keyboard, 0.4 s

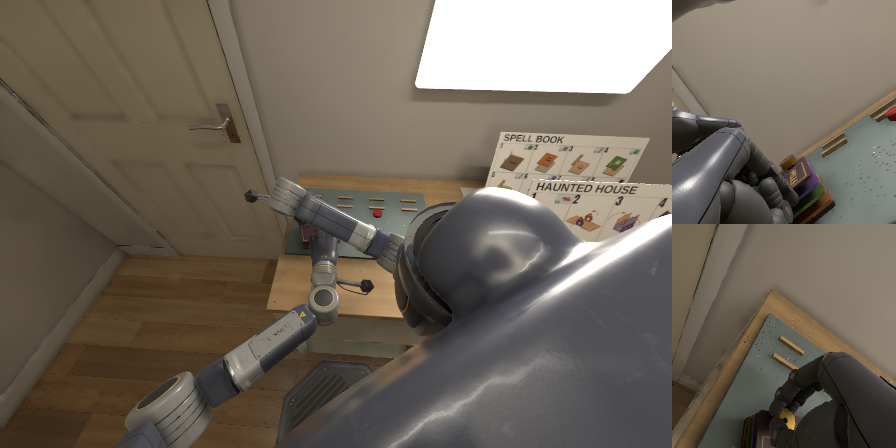R -104 554 458, 0 100 -1, 15 1 99, 5, tips 17 42 119, 23 57 123, 6 67 128, -9 41 58, -22 40 52. L -17 575 391, -2 73 68, 2 68 -73, 0, tips 21 -44 80, 18 -46 124, 6 -43 74, -10 -40 66, -22 -39 60. Base. Head -41 52. Camera 627, 0 79 62, 100 0 0

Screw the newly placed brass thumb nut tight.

R> a1 w1 x5 thumb 0 6 -2 index -1 -3 -1 middle 0 -3 -2 ring 0 0 -1
